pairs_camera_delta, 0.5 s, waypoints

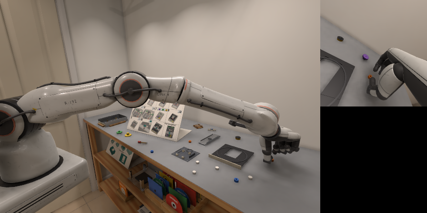R 477 215 685, 25 90 35, 78 -40 48, 12, tips 24 43 155, 25 90 156, 9 62 105, -14 57 94, -31 56 85. Base. Camera 419, -7 -97 -23

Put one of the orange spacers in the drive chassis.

position x=+3 y=+18 z=+6 rotation rx=+0.2 ry=+0.2 rz=+0.1 grip=-1 thumb thumb_x=+0 thumb_y=+0 thumb_z=+0 index index_x=-1 index_y=+0 index_z=+0 middle middle_x=+0 middle_y=+0 middle_z=+0 ring ring_x=+0 ring_y=+0 ring_z=+0 little little_x=+0 little_y=+0 little_z=-1
